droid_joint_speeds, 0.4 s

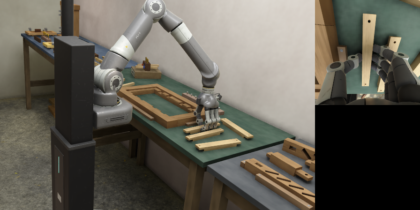R joints -12 34 -40 113 15 49 33, 523 -187 927, 0 -4 -100, 0 -100 4, 23, tips 0 -25 176, 30 21 178, 0 20 178, -30 20 178. Torso joints 771. Base. Camera -623 -1294 1584, 57 75 -34, 81 -58 9

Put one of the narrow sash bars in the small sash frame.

[-0.04, -0.06, -0.05, -0.01, -0.08, 0.08, 0.02, 0.95, 0.000, 0.005, -0.003, 0.000, -0.006, -0.002, 0.000, -0.009, -0.004, 0.000, -0.007, -0.004, 0.000, 0.000, 0.000, 0.000]
